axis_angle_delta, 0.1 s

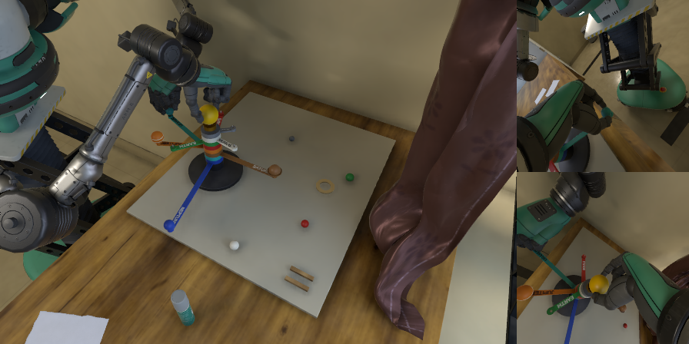R 515 -86 199, 1 1 -100, 55 83 1, 22, tips 15 21 124, 15 72 125, 6 44 63, -10 42 56, -22 42 51. L 380 58 97, -1 0 -100, 80 60 0, 9, tips 15 -30 124, 16 -63 125, 7 -45 64, -10 -42 57, -22 -41 52. Base. Camera 631 -669 641, -1 68 -74, 100 1 0

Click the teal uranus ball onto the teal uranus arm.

right position: 0.0 0.0 -0.6; rotation: -0.35 0.89 0.29 0.4; gripper: 0.7; thumb: 0.1 2.1 -0.5; index: 0.3 -2.2 -0.6; middle: 0.0 0.0 0.0; ring: 0.0 0.0 0.0; little: 0.1 0.0 0.0
left position: 0.0 0.0 -0.2; gripper: 0.0; thumb: 0.0 -1.3 -0.4; index: 0.1 1.1 -0.3; middle: 0.0 0.0 0.0; ring: 0.0 0.0 0.0; little: 0.1 0.1 0.1
base: 0.0 0.0 0.0
